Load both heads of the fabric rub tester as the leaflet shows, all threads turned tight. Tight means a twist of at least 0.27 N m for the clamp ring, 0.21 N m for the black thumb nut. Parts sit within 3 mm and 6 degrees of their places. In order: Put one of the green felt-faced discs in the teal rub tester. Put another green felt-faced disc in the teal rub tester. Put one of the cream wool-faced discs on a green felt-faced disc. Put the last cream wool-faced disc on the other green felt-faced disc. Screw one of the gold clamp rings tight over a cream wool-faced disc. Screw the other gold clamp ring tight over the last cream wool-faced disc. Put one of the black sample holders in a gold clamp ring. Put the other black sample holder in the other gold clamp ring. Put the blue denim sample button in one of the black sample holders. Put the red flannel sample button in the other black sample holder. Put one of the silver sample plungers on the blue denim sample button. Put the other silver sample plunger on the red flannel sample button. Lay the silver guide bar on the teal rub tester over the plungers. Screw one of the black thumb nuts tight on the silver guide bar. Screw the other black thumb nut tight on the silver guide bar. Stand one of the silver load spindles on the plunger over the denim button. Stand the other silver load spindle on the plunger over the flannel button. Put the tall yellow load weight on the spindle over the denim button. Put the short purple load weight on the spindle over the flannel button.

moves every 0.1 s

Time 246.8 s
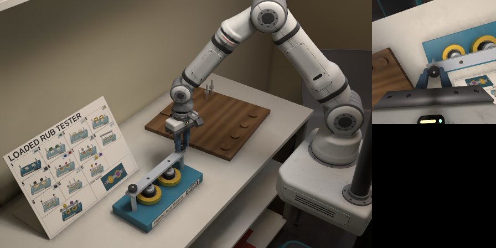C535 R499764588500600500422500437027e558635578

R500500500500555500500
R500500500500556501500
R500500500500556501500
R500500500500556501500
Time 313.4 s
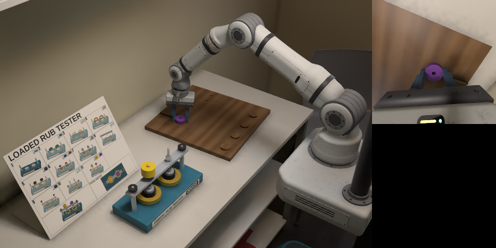C535 R496792668500600500400500510042e550672625

R500500500
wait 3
R500492498
R500484494500501500490
R498477479500504501500
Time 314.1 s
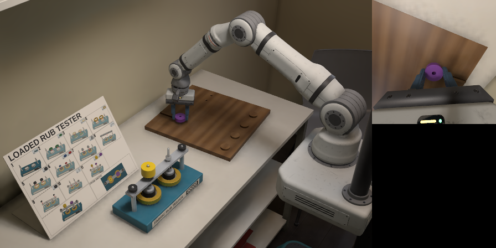C535 R496789667500600500401500510042e551669624

R497476463500506500500
R495474453500507500500
R495474450500508500500
R496474449500508500500
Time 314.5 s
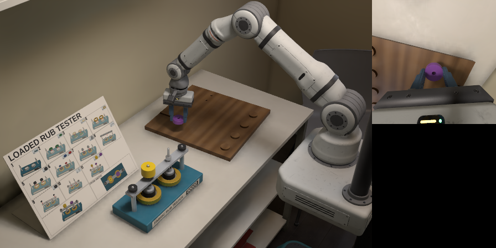C535 R494778647500600501402500522042e551657614

R496474449499508500500
R495474449499508500500
R495474449499508500500
R495474449500508500500
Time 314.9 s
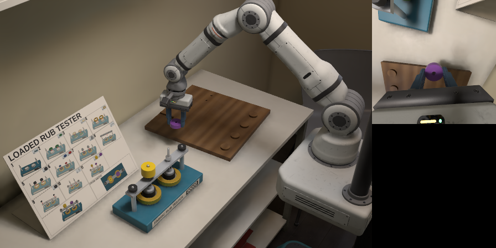C535 R492768626500600500405500533042e553646600

R496474449500508500500
R495474449500508500500
R495475449499508500500
R495475449499508500500
